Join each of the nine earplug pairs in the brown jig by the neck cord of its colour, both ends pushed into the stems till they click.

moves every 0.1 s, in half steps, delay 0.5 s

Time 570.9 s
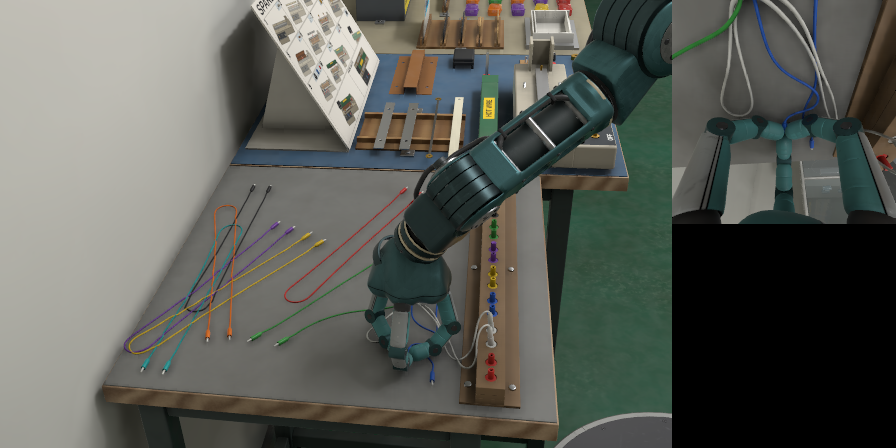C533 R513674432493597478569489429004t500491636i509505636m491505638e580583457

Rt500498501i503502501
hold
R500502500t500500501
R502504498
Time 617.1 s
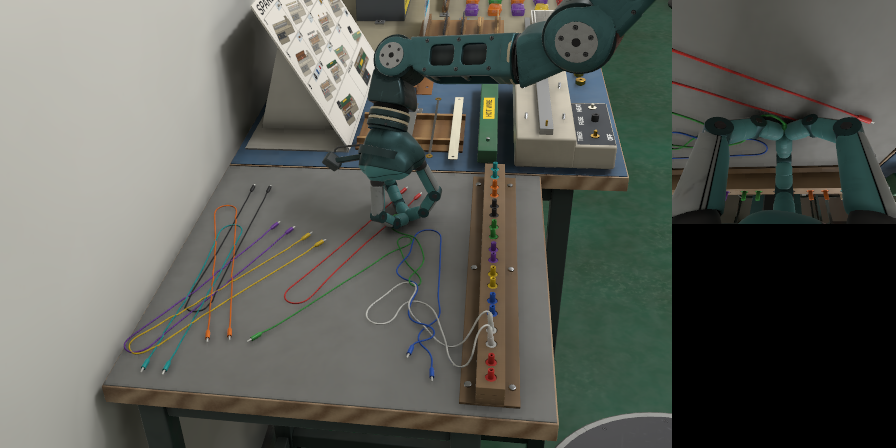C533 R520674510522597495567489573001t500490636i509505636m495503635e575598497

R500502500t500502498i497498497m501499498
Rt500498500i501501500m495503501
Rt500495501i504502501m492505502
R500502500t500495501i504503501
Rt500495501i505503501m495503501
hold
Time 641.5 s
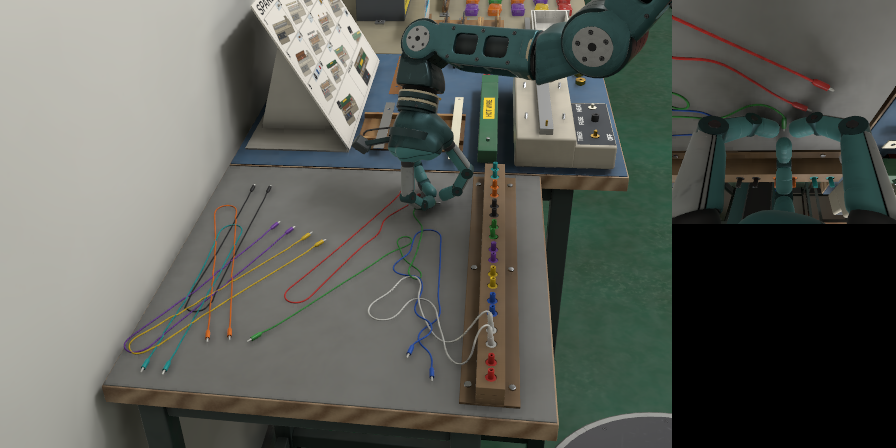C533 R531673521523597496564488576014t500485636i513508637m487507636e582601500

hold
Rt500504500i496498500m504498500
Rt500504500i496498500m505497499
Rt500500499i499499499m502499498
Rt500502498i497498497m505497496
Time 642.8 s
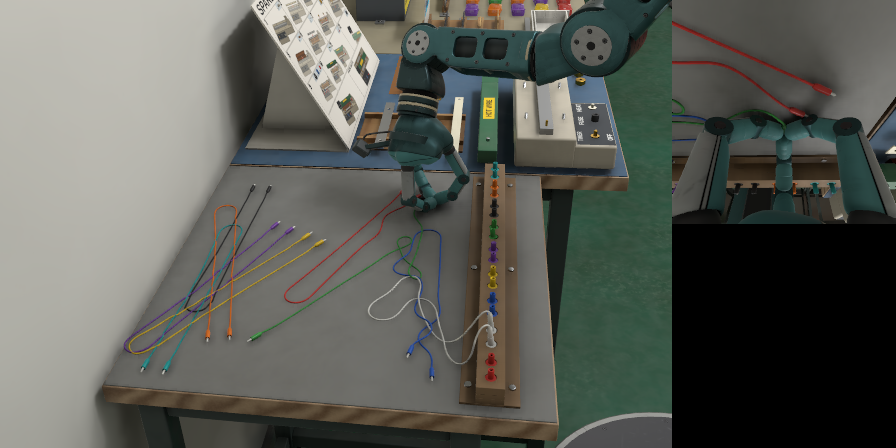C533 R531674521522597496564488576002t500490635i509505635m494504635e582600500

R500480500
R500462500t500502499i496497497m502499499
R502448498
R510430488498506498500
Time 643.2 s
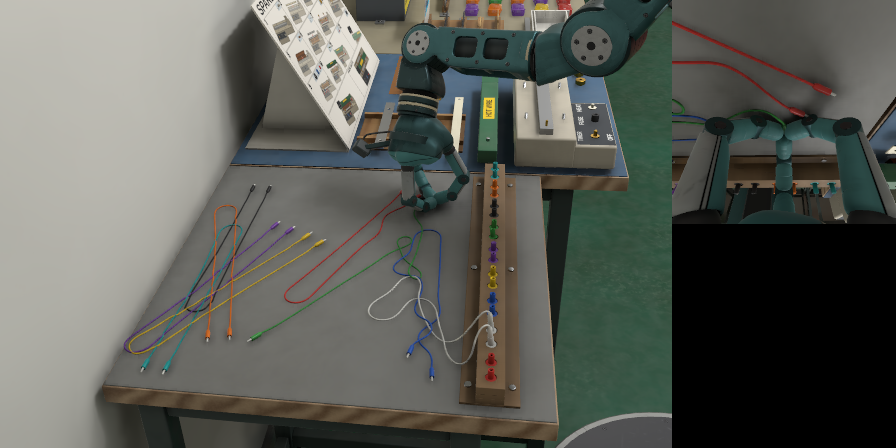C533 R531674521522597496564488576001t500490635i509505636m494503634e582600500

R520424474497516496500t500503498i495497496m503498497
R544446448495534495500t500504498
R564472420490550491500i494496496m504498497
R576488408490558488500i494496495
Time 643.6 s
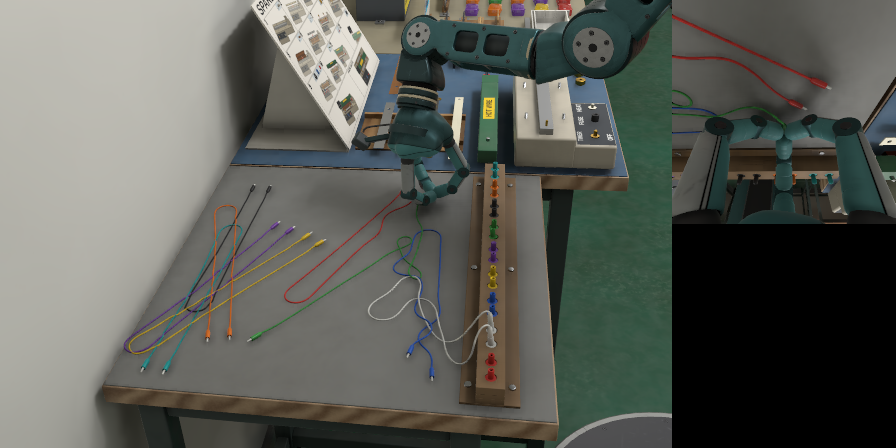C533 R531670521522597496564489576001t500490636i509505636m494503635e583601499

R576492408489558486500
R571494415491554485500
R559496427491546485500
R542506448494532489500
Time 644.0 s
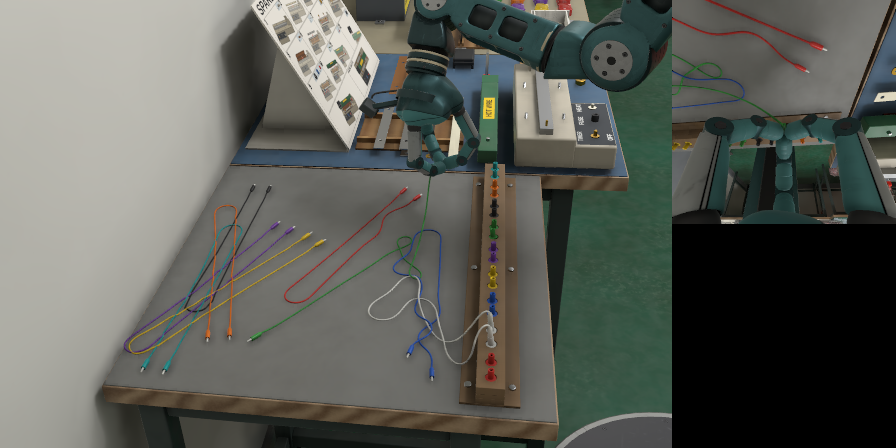C533 R536656515523597491573489567001t500490636i509505636m494503634e590605494

R523516470497520492500t500503498i495497496m503498498
R510514486t500502499i496497497m502499499
hold
hold
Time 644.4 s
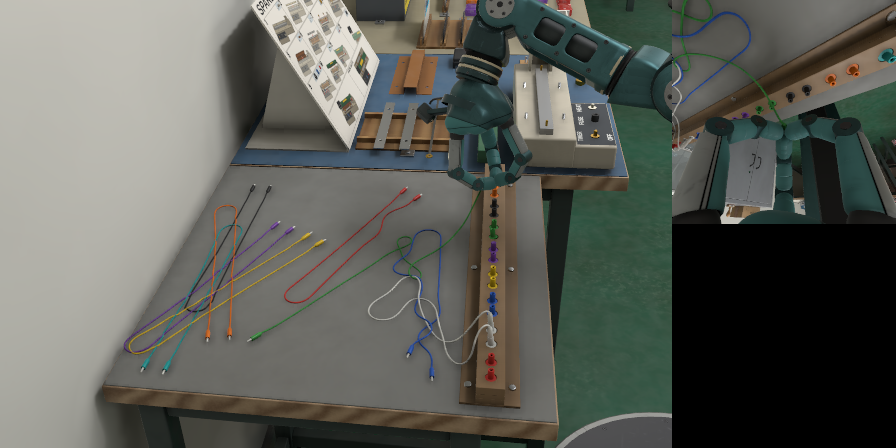C533 R552653495524594475593485532001t500490636i509505636m494503635e609611481

Rm502499498
R496500503
R479508508
R461518511i497498497m501499499
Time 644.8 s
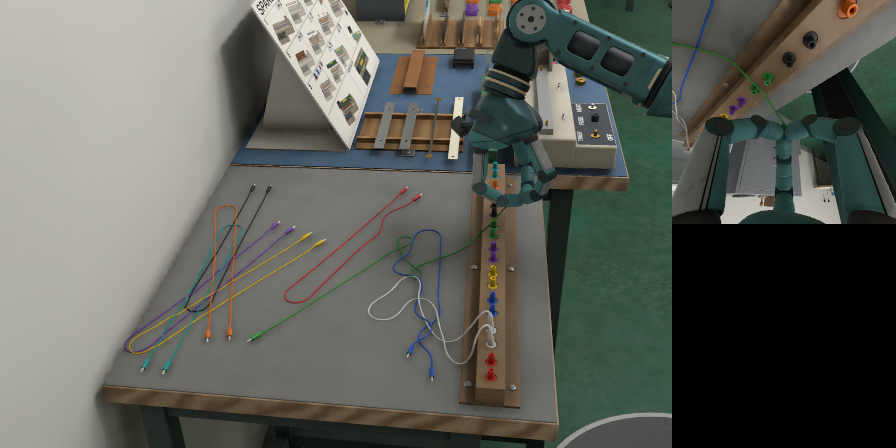C533 R558655487524591468597480516001t500490636i509505636m494503635e617612475

R463532510t500501500i497498498
R479542508500502500500
R492534503t500502499i496498497
R500522500
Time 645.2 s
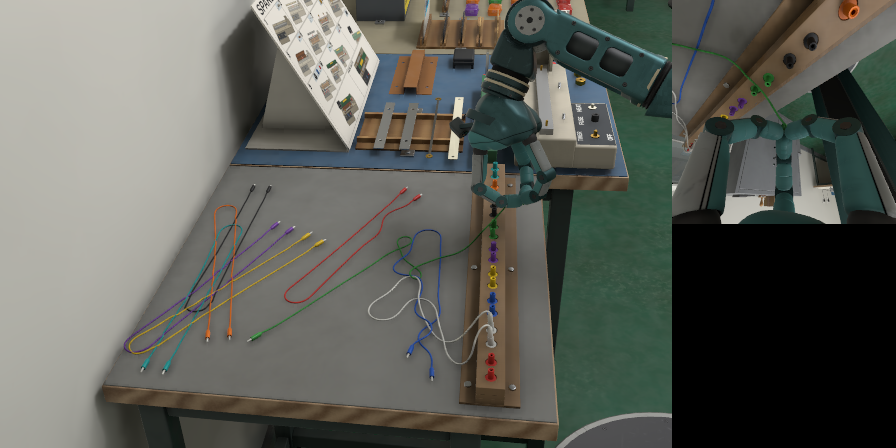C533 R558656487525591468597480516001t500490636i509505636m494503635e617612475

R500514500
R502514500t500501500i497498498m501500500
R500516500t500501500m501499499
R500518500i496498498m502499499
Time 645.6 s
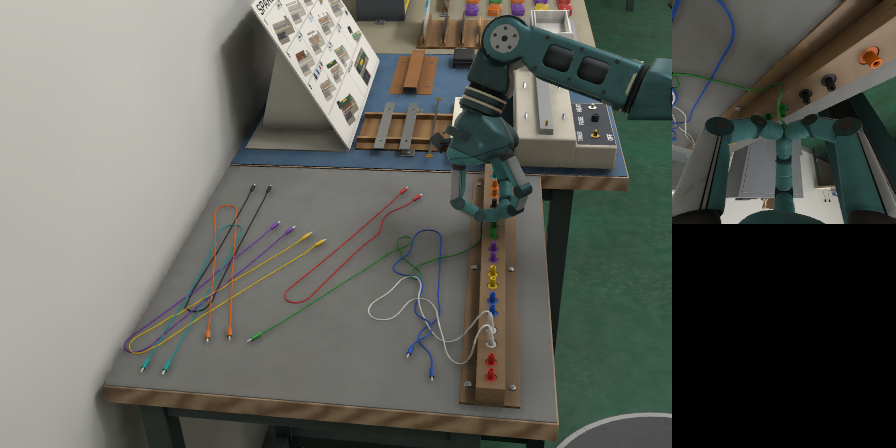C533 R551663489525591467597479516002t500490636i509505636m494503635e611611478

R498512502t500503498i495497497m503498498
R495508505i495497497
R491506508t500504498i494496496m504498497
R490506512
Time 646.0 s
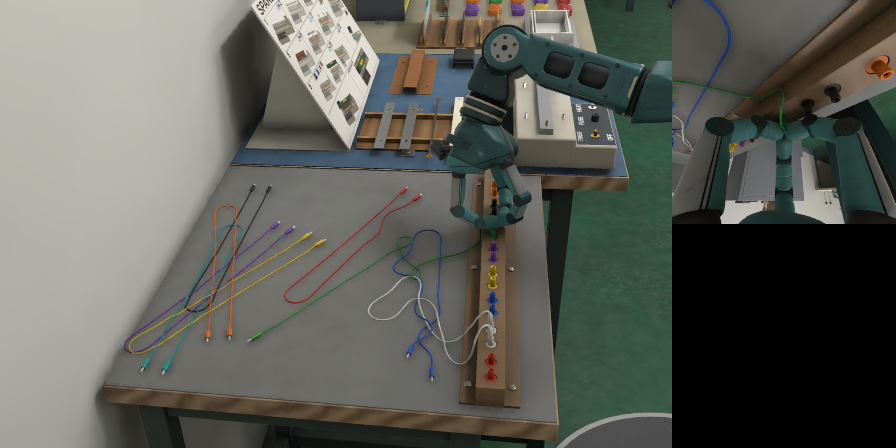C533 R551666489524591467597480516002t500490635i509505635m494504635e612611478

hold
hold
R494500503
R496494501t500508495i489494492m509495492
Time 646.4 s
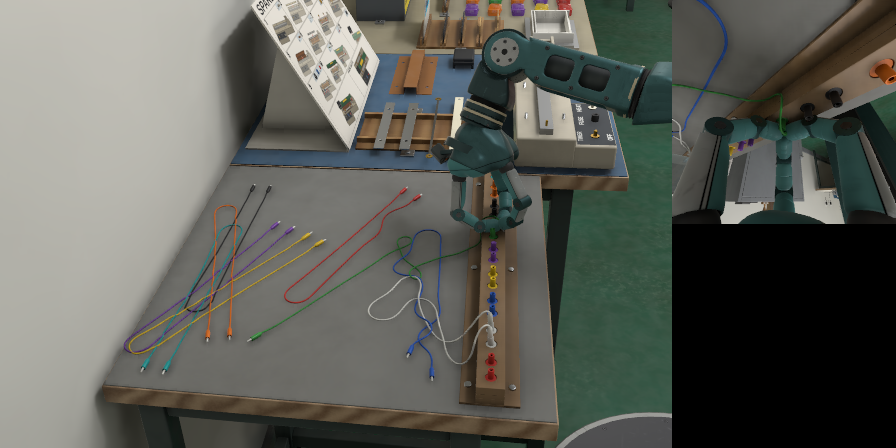C533 R552667489524591467597480516001t500490635i509505635m494503635e611611478

R498486498t500513490i483490485m515491485
R498476498t500514489i481489483m517490483
R500466498501494504500t500513491i482490485m515492486
R502460500504486512500t500510493i486492489m511494490
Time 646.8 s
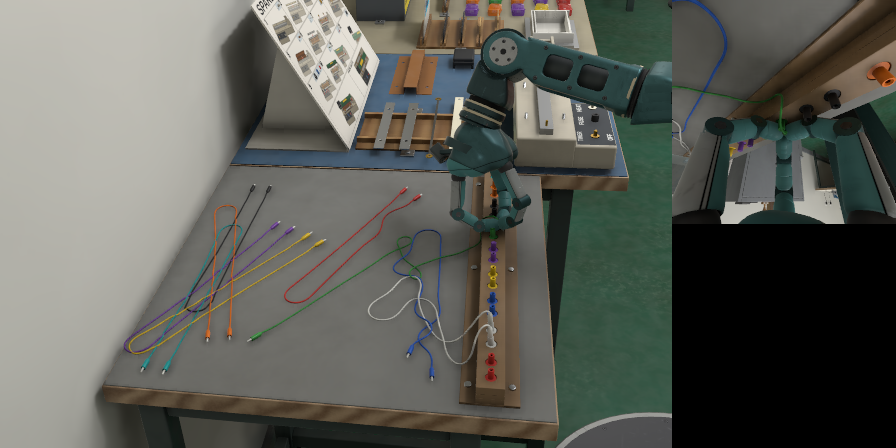C533 R551667490525591467597479516001t500490635i509505635m494504635e611611479

R504472501509474527500
R502490502515460540500
R503500504520452545500t500511491i484491486m513493487
R503502504523450543500t500513490i482490484m515492485
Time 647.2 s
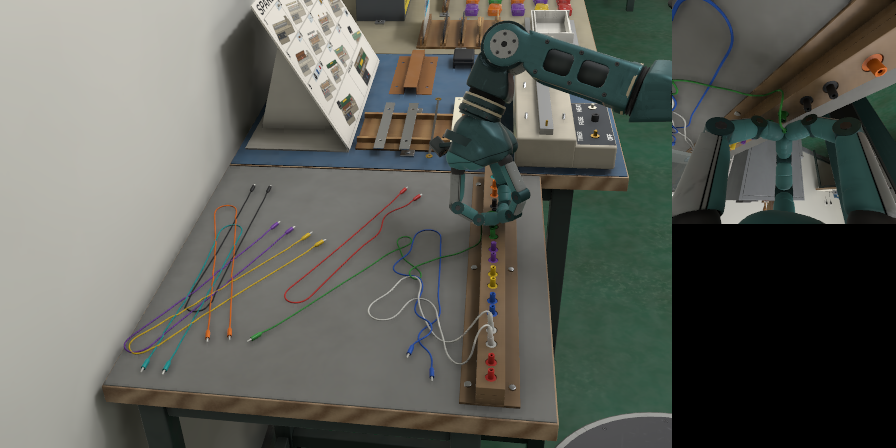C533 R551663490524592468597480516000t500491635i509505635m495503635e612611478

R503502504527450540500t500514489i481489482m516491483
R501502504528452536500
R500500502527462528500
R500500502522472521500
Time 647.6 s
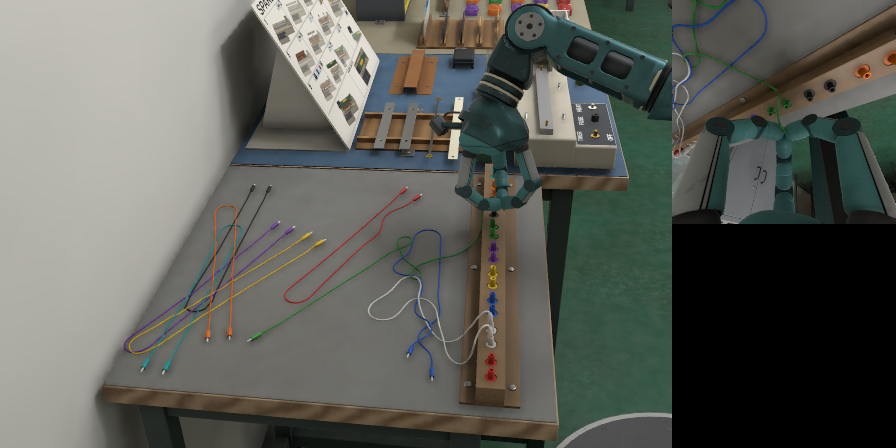C533 R551658490512597478594496533000t500491636i509505636m495503635e617612475

R502502502510484511500t500511492i484491487m513493488
Rt500510493i486492489m511494490
hold
R498500500
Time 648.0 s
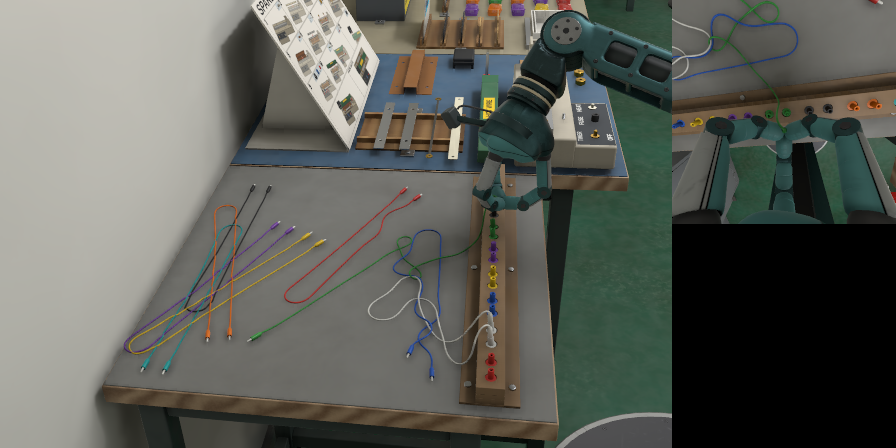C533 R551659491486599497574513567000t500491635i509505636m495503635e627611469

R498502500502500500500
R492508503503500506500
R487516506502500510500
R489520506501500508500
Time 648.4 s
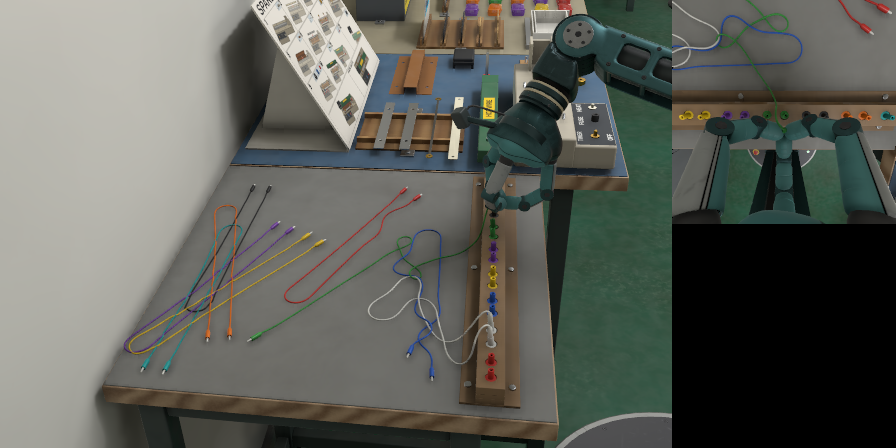C533 R551659492476597504563512577000t500491636i509505636m495503635e630610466

R494520503
R498516500
R500510500
R502506498
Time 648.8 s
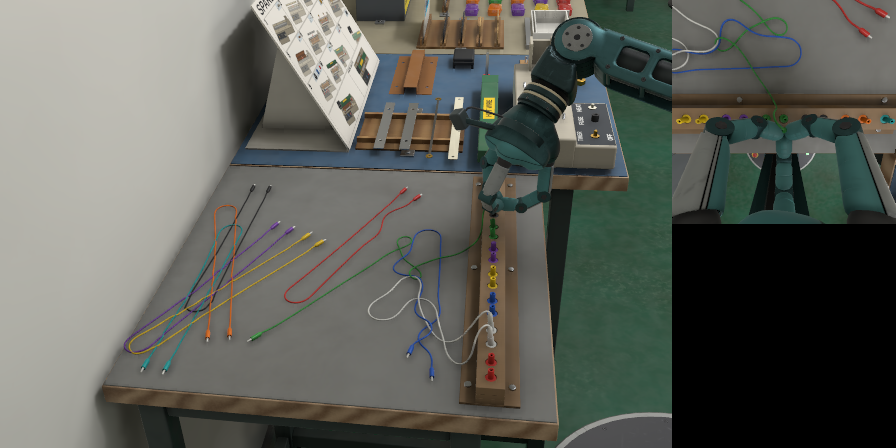C533 R549660492474596505562513577000t500491636i509505636m495503635e630610466

R503506495
R505506495t500511491i484491486m513493488
R504506497t500513490i482490484m514492486
R504508497500500500500t500514489i481489482m516491484
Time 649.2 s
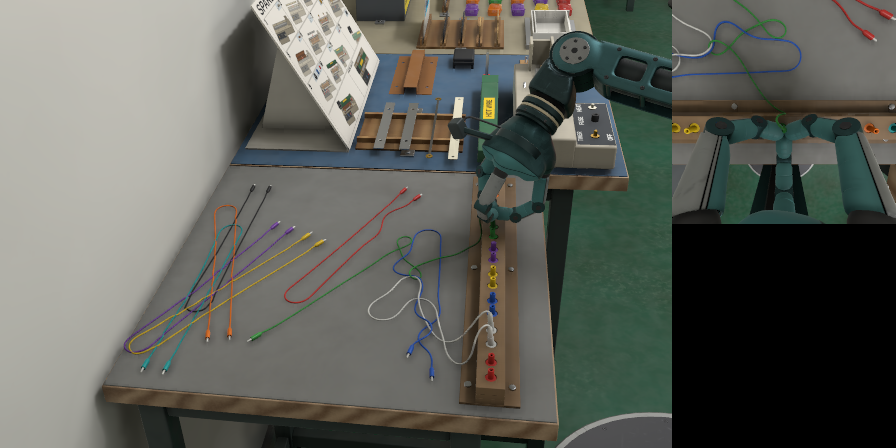C533 R548664493472596505562514577000t500491636i509505636m495503635e630610466

R502510498
R502512500
R502514500
R502516498
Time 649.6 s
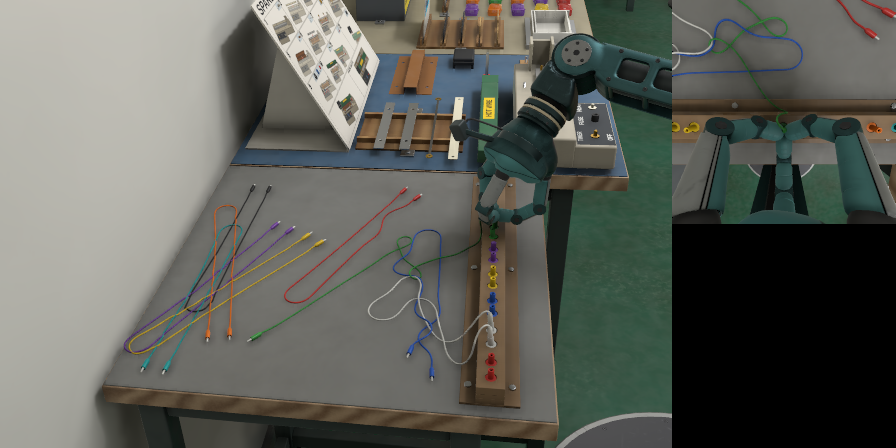C533 R549664492471596505562514577000t500491635i509505636m495503635e631610466

R504518497
R506520497
R508524497i481489483
hold
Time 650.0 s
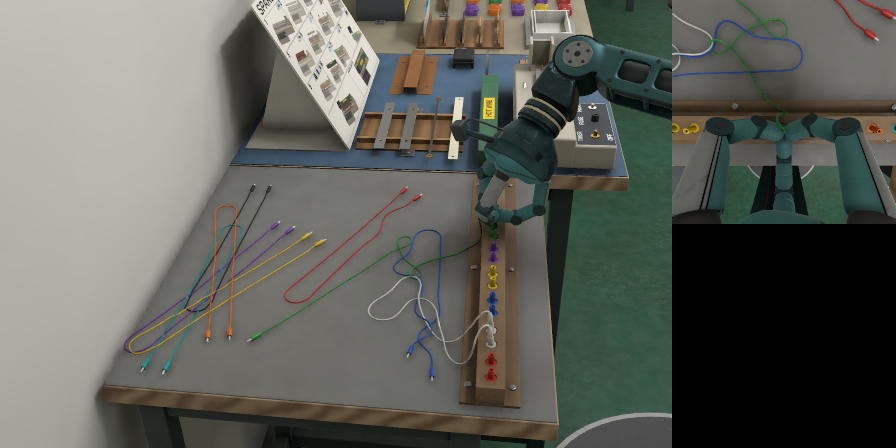C533 R548664493470595506562515577000t500491635i509505635m495503634e631610466

hold
hold
hold
Rt500513491
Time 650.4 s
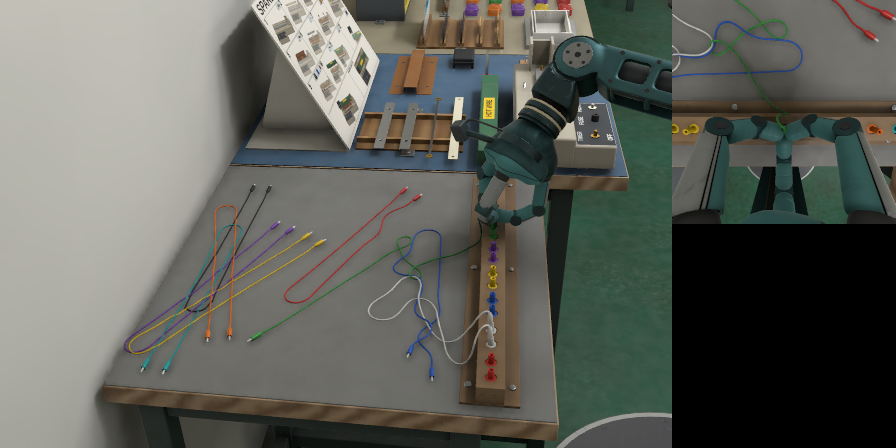C533 R548665493470595506562515577000t500491635i509505635m495503634e631610466

Rt500509495i487493491m511494491
R502512500t500502499i496498498m503498498
R502508500t500499500i500500501m499500500
R500506500t500498500i501500500m499501500
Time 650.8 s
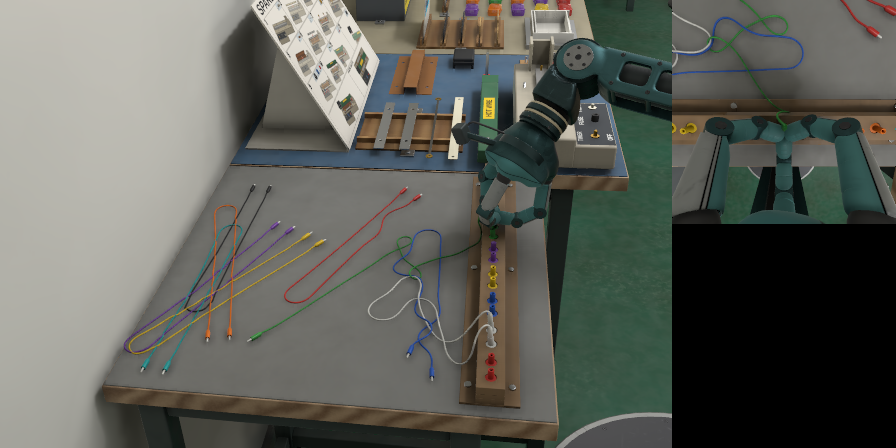C533 R549665492470595506562515577000t500491634i508505634m495503634e631610466

Rt500498500i502501500m497502500
R500502500t500497501i503502501m494503502
R500498500499500494500m493504503
R498492500497500480500m493504504
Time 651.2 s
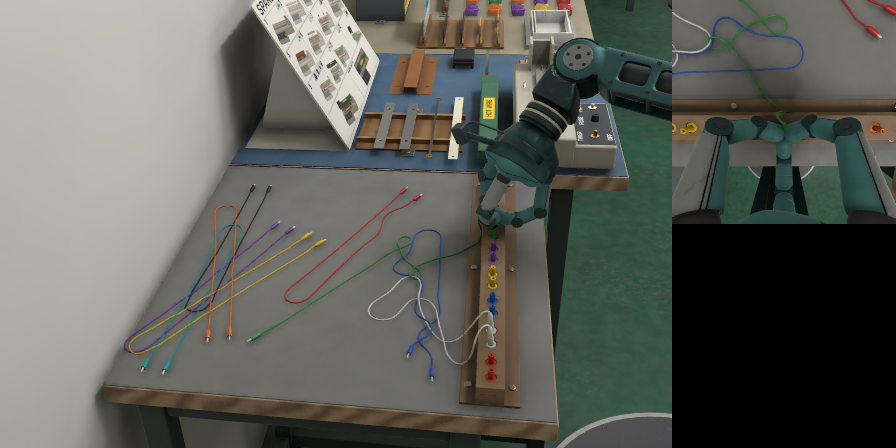C533 R549665492471595506562515577000t500491634i508505634m495503634e631610466

R494490501495500468500t500499501m496502502
R494490501494500463500t500499501i501501501m499501501
R496492501494500464500t500499501
R498494500497500480500t500499501
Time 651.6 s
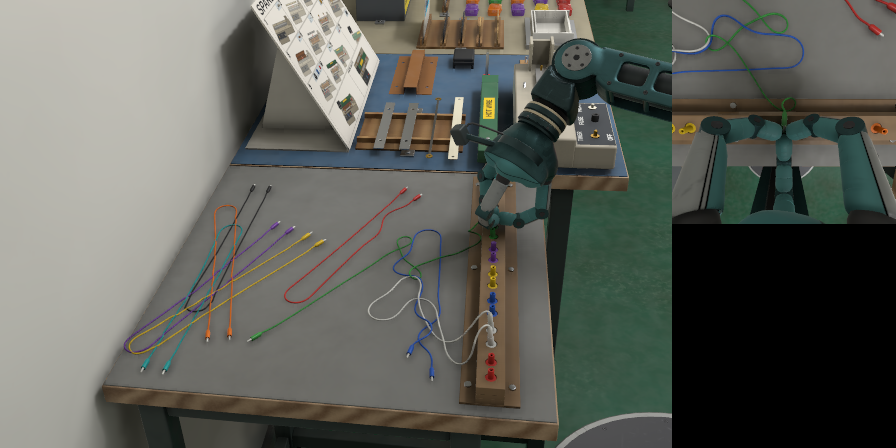C533 R549666492472596505562514577006t500488634i511506635m492505633e631610466

hold
hold
Rt500504500i497498500m503498500
Rt500505500i496498500m504498500
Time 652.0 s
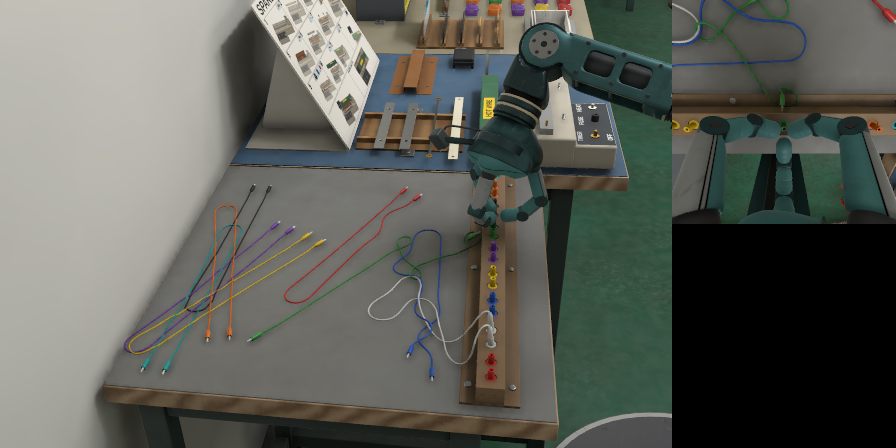C533 R549664492494600502564502577012t500486636i512507636m487507636e622611472

Rt500505500i496498500m504498500
Rt500505500i496498500m504498500
Rt500505500i496498500m504498500
Rt500504500i496498500m504498500
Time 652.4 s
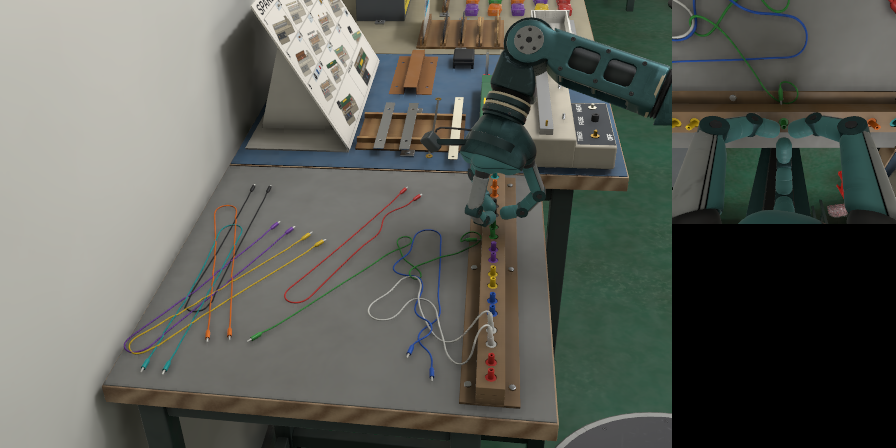C533 R549663492500600501564499577012t500486636i512507636m487507636e618612475

R500502500t500501499i499499499m501499499
R500506500t500503497i496498497m504498497
R500510500t500504497
R502510500
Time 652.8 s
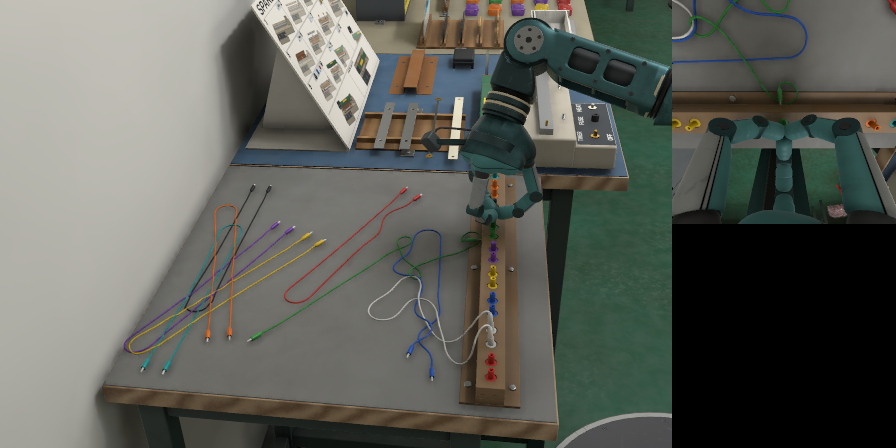C533 R549663492500600501564500577001t500492637i508505637m492505636e618612475

R504510499
R504512499t500507496i491495494m508495494
R504514499500500498500t500512491i484491487m516491487
R504516499t500513491i483490486m517490486
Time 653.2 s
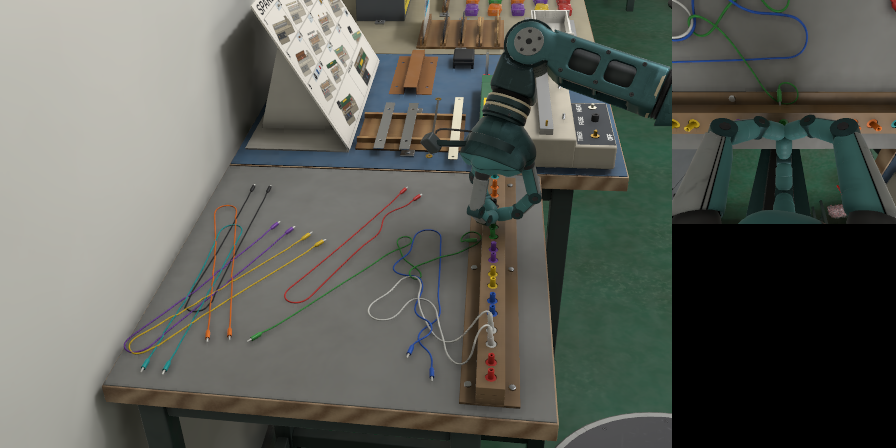C533 R549664492500600501564500577000t500493637i507504637m492504637e618612475

R504516499t500515488i480489481m519489482
R506516499
Rm519489482
hold
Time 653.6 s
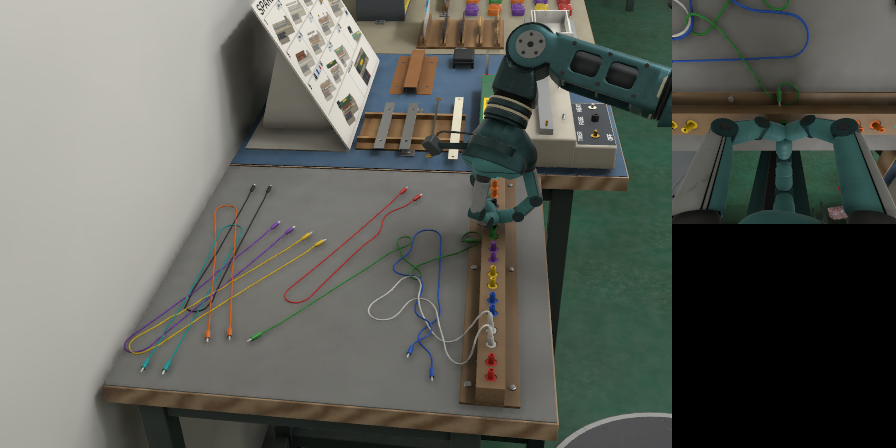C533 R549665492499600501564500577000t500494636i507504636m492504636e619612474

hold
hold
hold
hold
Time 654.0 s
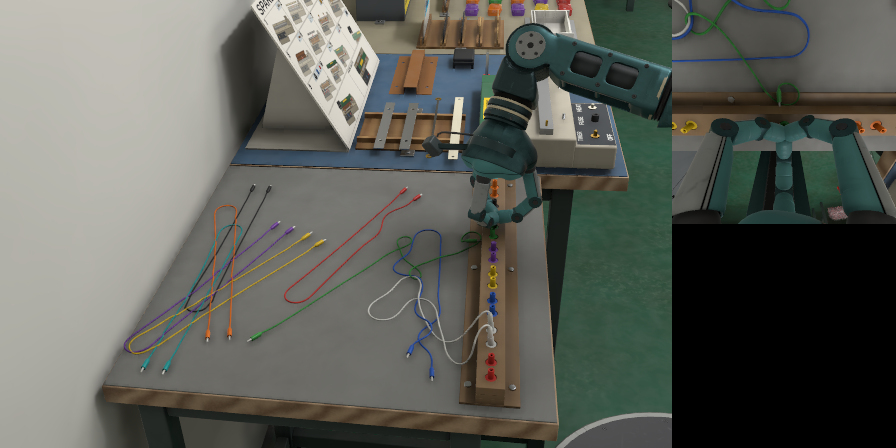C533 R549665492499600501564500577000t500494635i506504635m494504635e619612474

hold
hold
hold
R498500500500500500500
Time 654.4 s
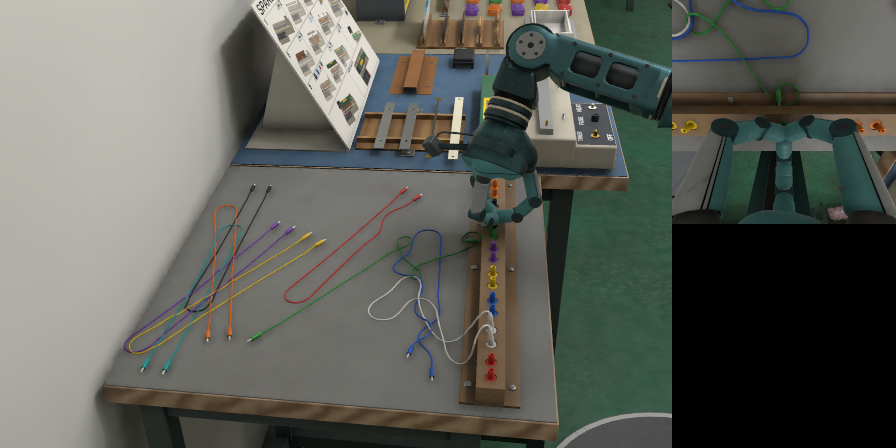C533 R549665492499600501564500577000t500494635i506504635m494504635e619612474

hold
hold
hold
hold
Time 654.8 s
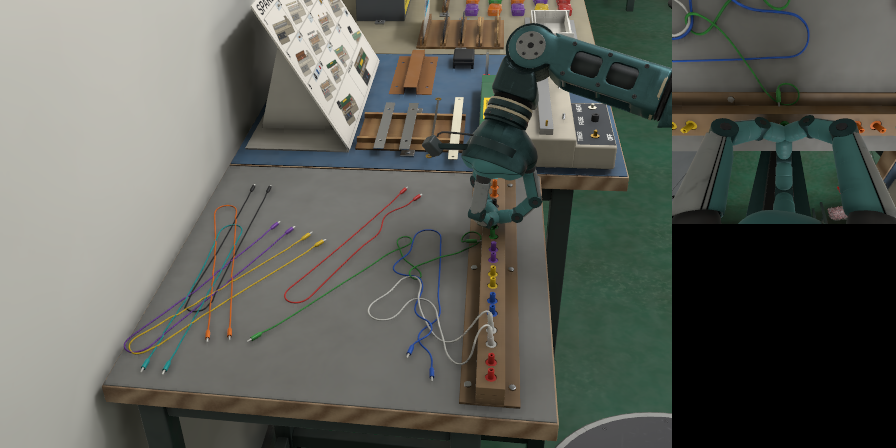C533 R549665492499600501564500577000t500494635i506504635m494504635e619612474

R500500500
hold
Ri481489481
Rt500514488i482489481m518490482
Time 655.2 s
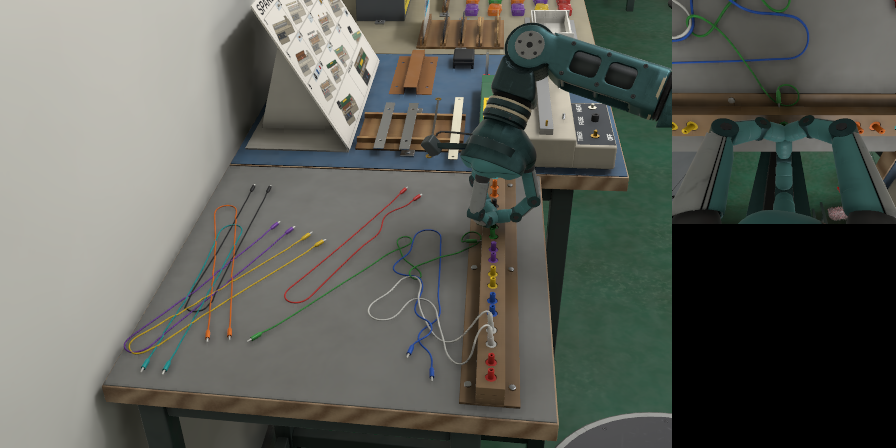C533 R549665492499600501564500577000t500495635i506504636m494504635e619612474

R500502500t500513488i483490482m517490482
R504510499500500498500t500505493i490494489m510495489
R508516499t500492499i504502497m496502497
R508516499t500483503i513507502m487507502
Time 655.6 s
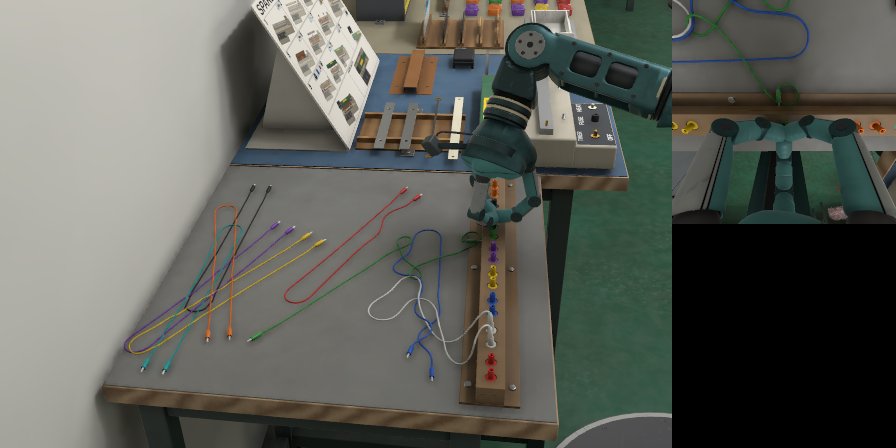C533 R549665492499600501564500577000t500495635i506504636m494504635e619612474

Rt500484504i514508504m487508504
Ri510506504m490506504
R500506498500500498500t500491505m497502501
Rt500493505
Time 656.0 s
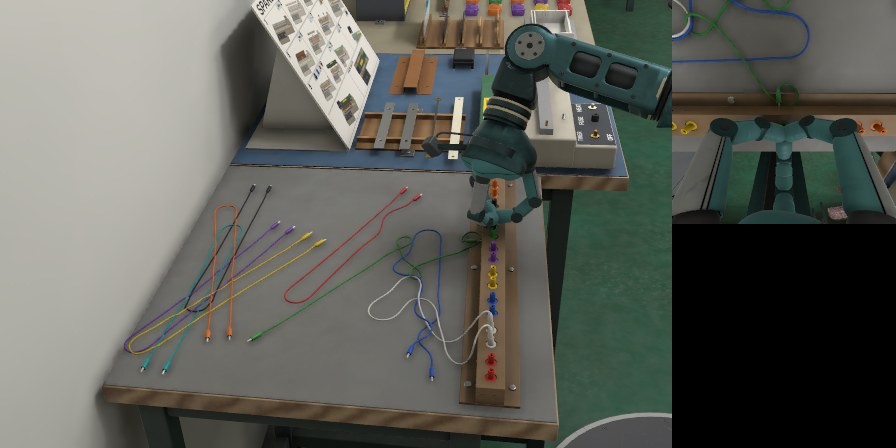C533 R549665492499600501564500577000t500494634i506504634m494504634e619612474

Rt500494505i499500500
Rt500500501
Rt500502500m501499500
Rt500502500
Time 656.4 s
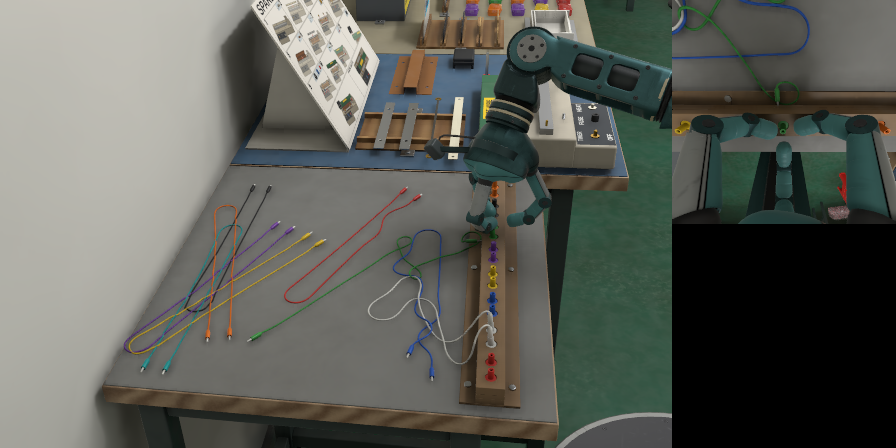C533 R550666492499600500564500577024t500483633i519511636m481511636e619612474

R500492500t500503500
R500474502t500503500i499499500
R498456502500496500500
R494444503507482507500t500500499
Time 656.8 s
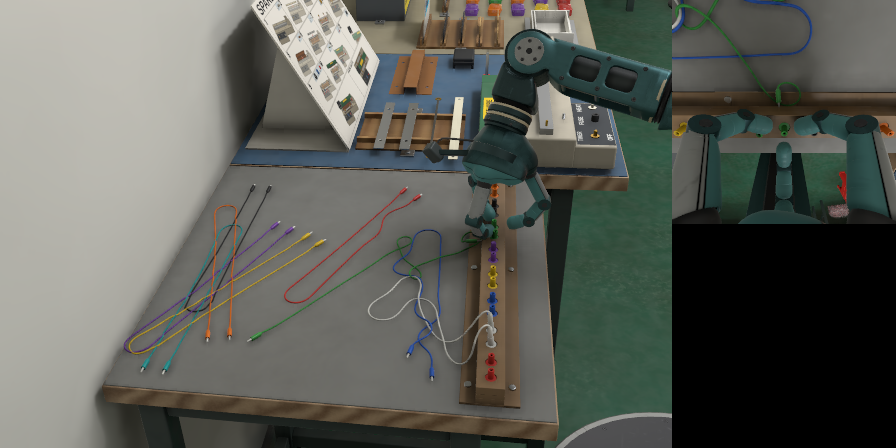C533 R550667492500600500564500577027t500477637i519511636m481511636e619612474

R485448505517462517500t500503499i498499500m502499500
R455470510531438527500t500504499i496498500m504498500
R423492513544422531500
R408498509552414530500t500501499i497498499m503498499
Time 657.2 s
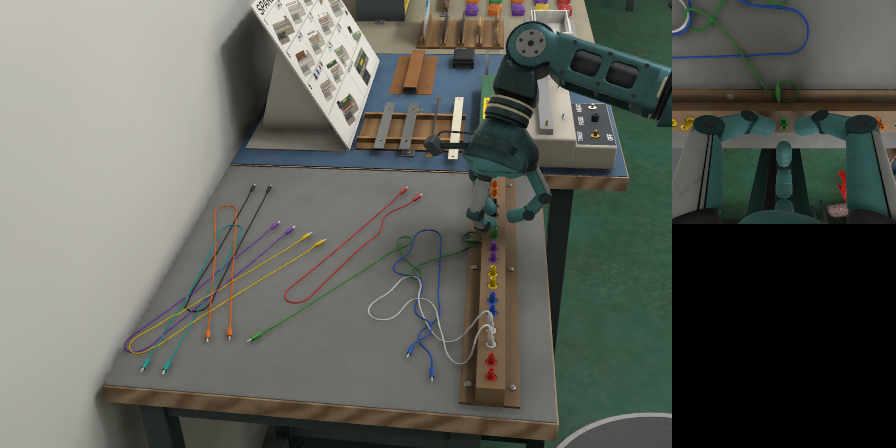C533 R550663492500600500564499577024t500480637i518510636m482510636e619612474

R409498499553412528500t500506496i491495494m508495494
R414494484550410522500t500501500i498499499m502499499
R420492471548408518500t500504498i494497497m506497497
R425490454548406518500t500497502i504502503m497502503
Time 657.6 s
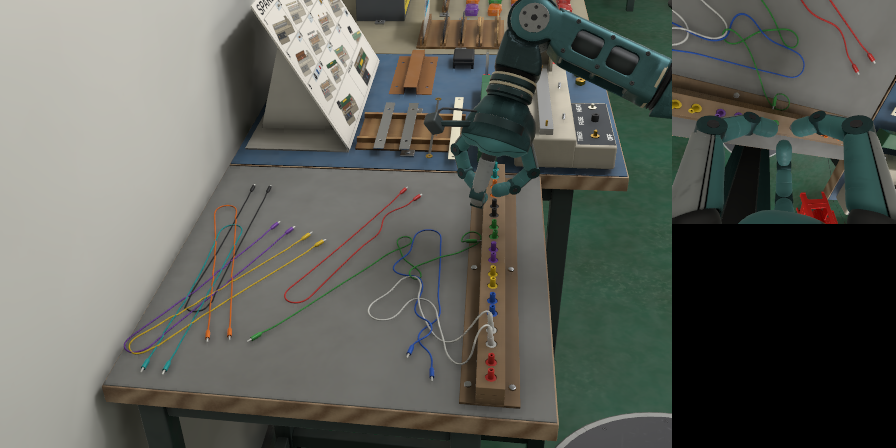C533 R545655494486598512540495591019t500483636i516509636m484509636e618612475

R431490440546406519500t500497502i504502503m497502503
R438490433547406514500
R447492428550406510500t500499501
R460498419550406506500
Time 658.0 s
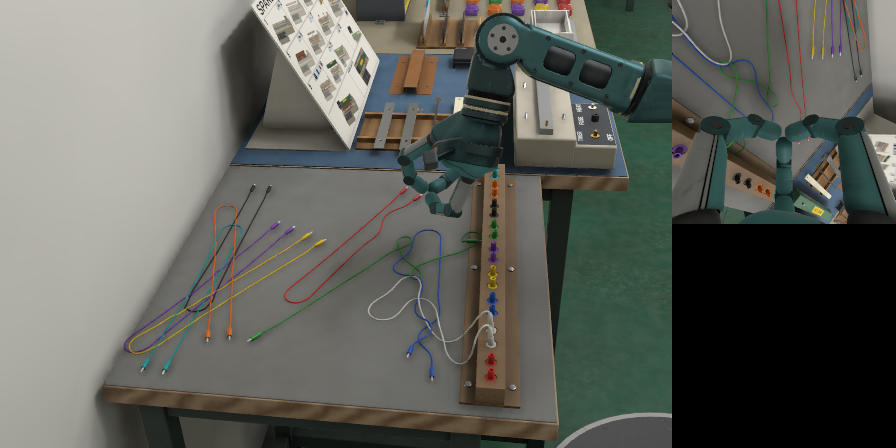C533 R522653493449582527475456586007t500487635i510506634m490506633e611611477

R474504415549406502500
R486508413549404500500
R496510414546404498500
R505512418546406498500
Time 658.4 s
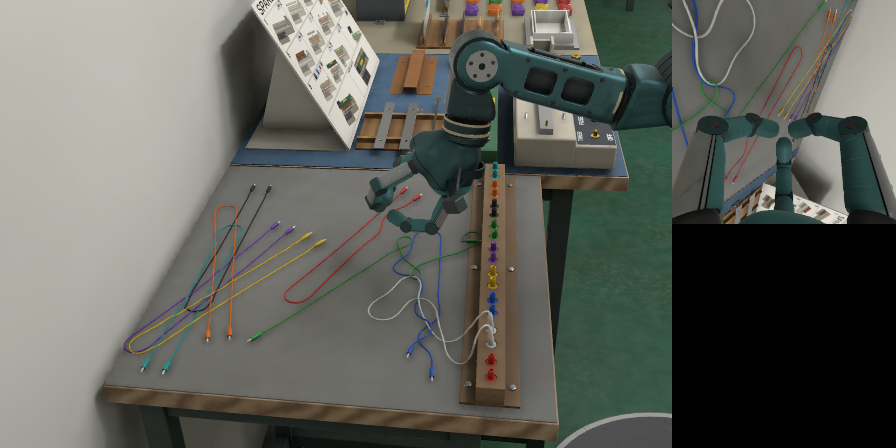C533 R507651480427567509438428531013t500485636i513507636m487507636e604611476

R510514425549406500500
R517516434550406498500
R525518443552408493500
R531518452553410489500
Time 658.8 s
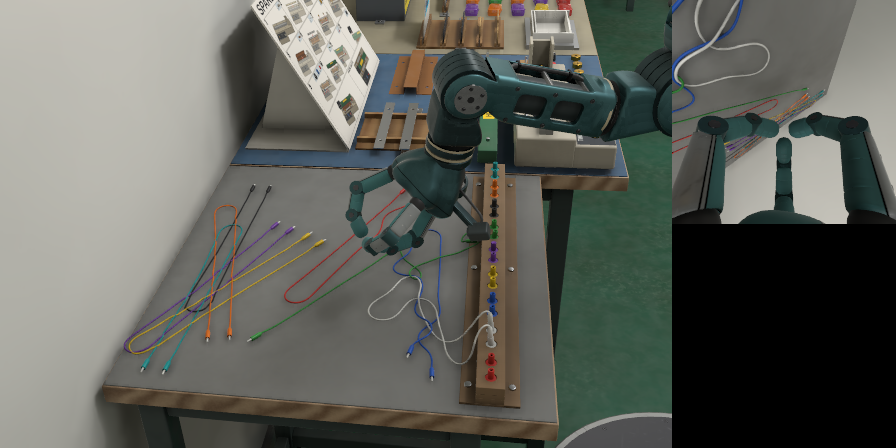C533 R502652460429568480444429457014t500485637i513508636m487507636e598609473

R532520460550412484500
R531524466543416481500
R528528471534426482500
R519536483518452489500
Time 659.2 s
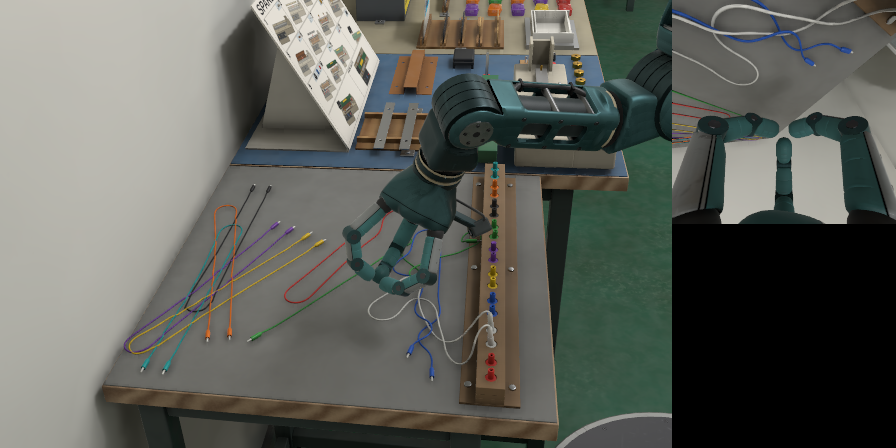C533 R505656444452580465492456411014t500485637i513508636m487507636e595608469

R509538492507478495500
R504524499
hold
hold
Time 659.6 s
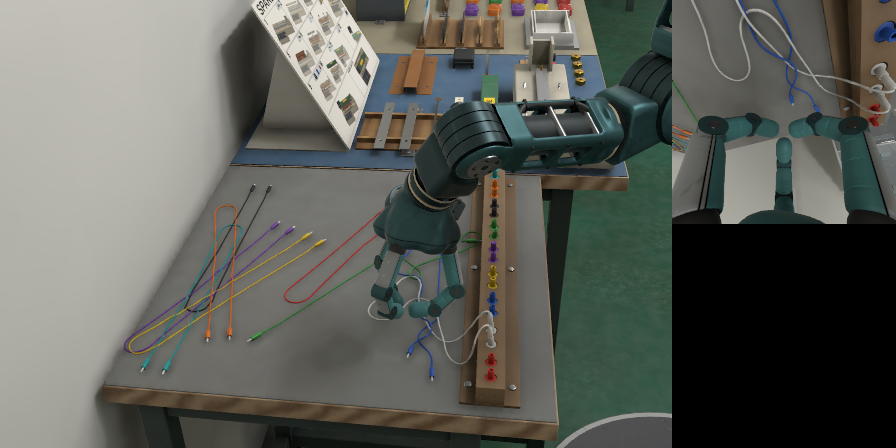C533 R513661436483595475548486414014t500485637i513508636m487507636e591607464

hold
R498514500500498500500
R496528501
R496530501
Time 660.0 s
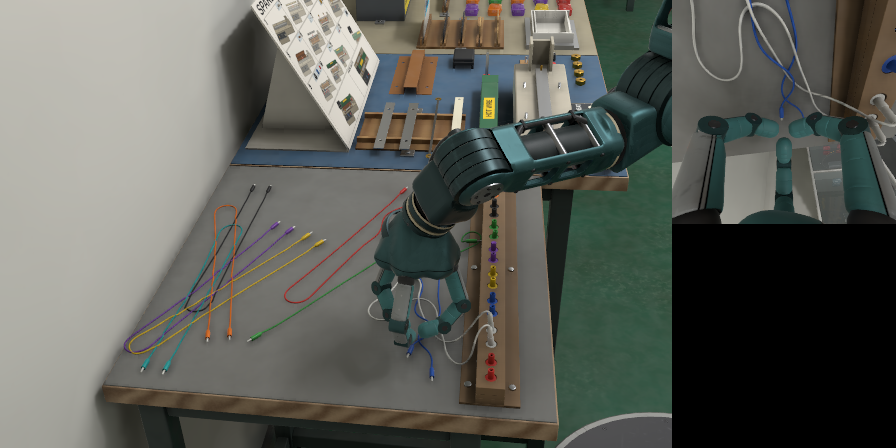C533 R515667434491597479562489422014t500485637i513508636m487507636e590606462

R498522500500500500500
R498516500
R500512500
R500508500
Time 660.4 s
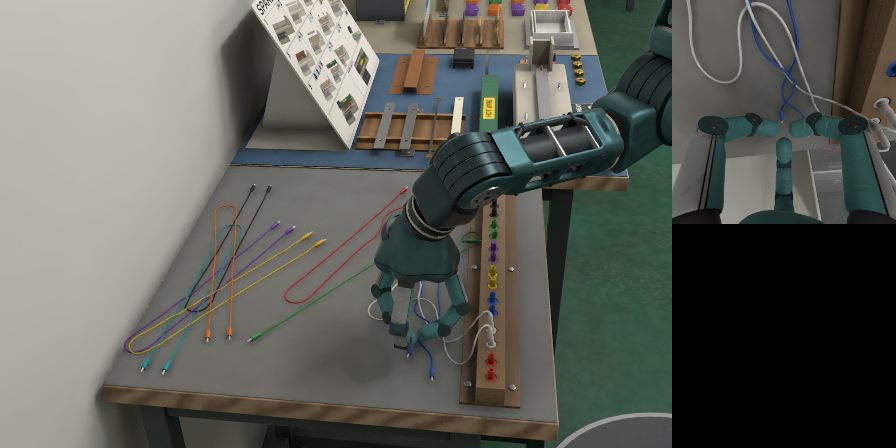C533 R514669434491597478562488422014t500485637i513508636m487507636e590606462

hold
hold
Rt500503501i498499501m502499501
Rt500505501i496498501m504498501
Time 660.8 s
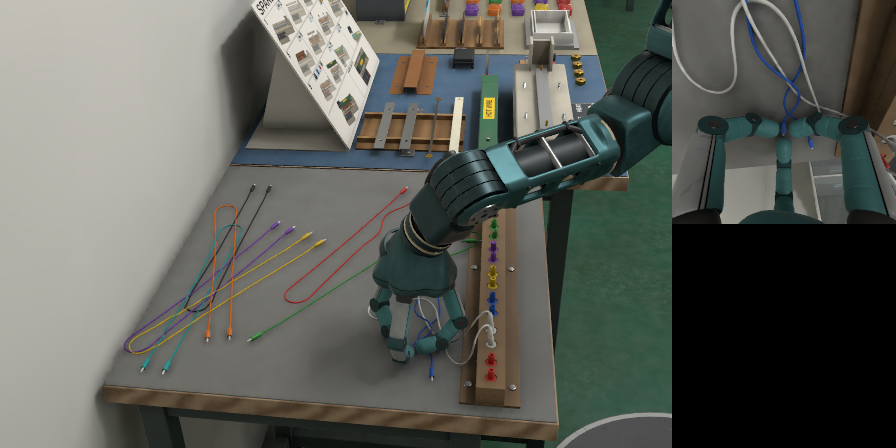C533 R514674434491597478562488423014t500485636i513508636m487507636e589606462

Rm504497500
Rt500504500i496498500m505497499
Rt500499500i501500500m505497499
Rm505497500
hold
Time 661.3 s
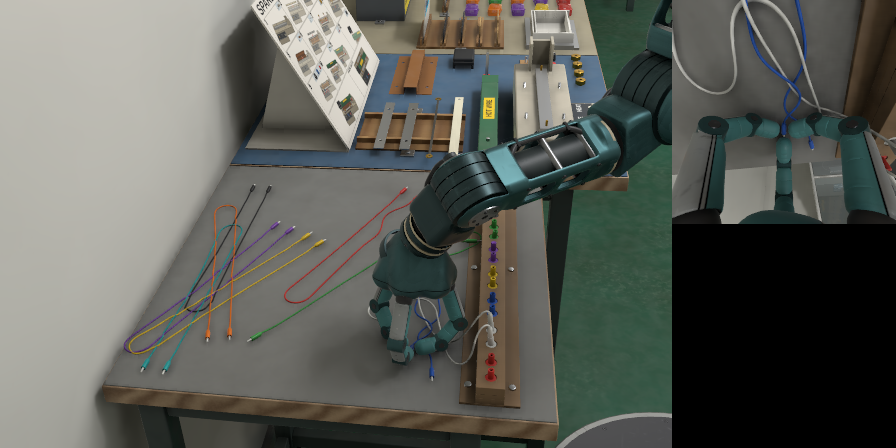C533 R514674435491597479562489423012t500486636i513507636m487507636e589606462

R502506502502500498500t500502499i497499499m501499499
Rt500505497i495497497m502499497
R502504502i494497497m503499498
Ri494497496m503498497
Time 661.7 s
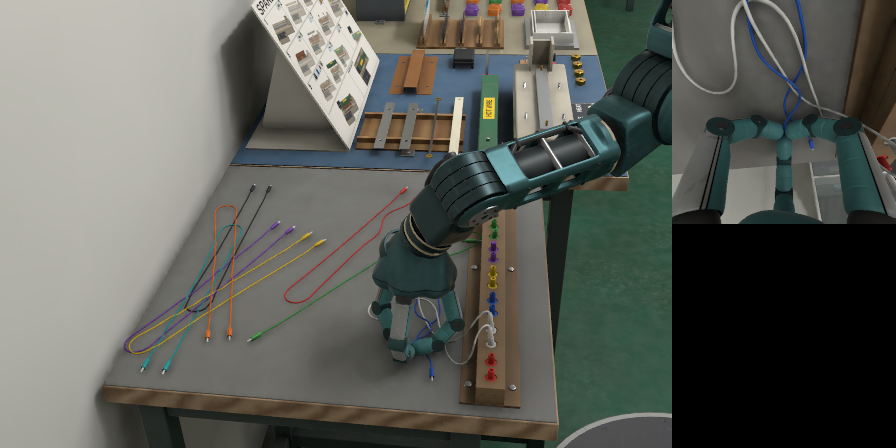C533 R514674434491597478562489423004t500490637i510506636m492505637e589606462

Rt500505497m504498497
Ri493496496m505497497
hold
hold
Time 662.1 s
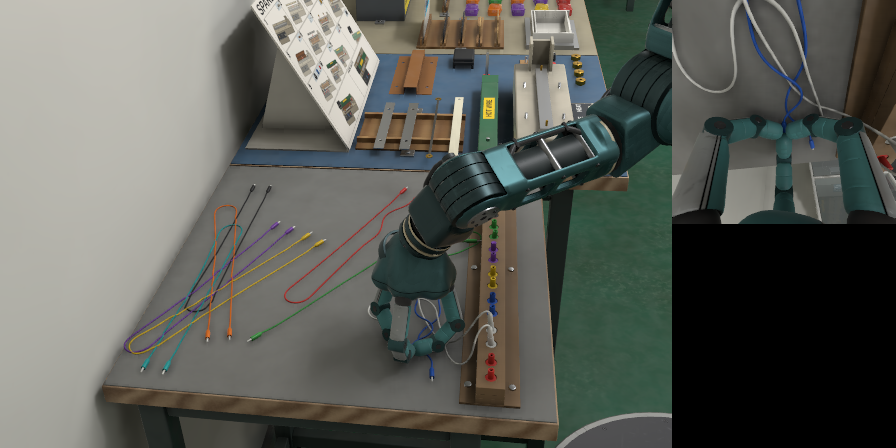C533 R514674434491597479562489423002t500490636i510506636m494503635e588605461

R500500500
hold
hold
hold
